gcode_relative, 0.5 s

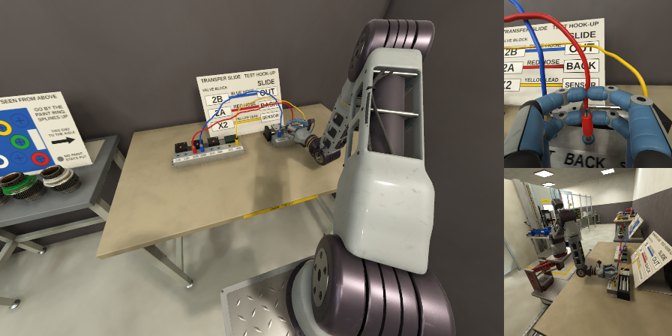R 931 -233 91, 99 15 1, 15 -99 -2, 0, tips 18 -8 129, 18 6 130, -18 11 127, -18 -14 129. Base. Head -17 46. Camera 285 166 532, 67 -21 -72, -30 -95 0

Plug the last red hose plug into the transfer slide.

G91 G1 X-0.2 Y0.3 Z-5.7 A0.0 B0.0 C0.0 S0.3
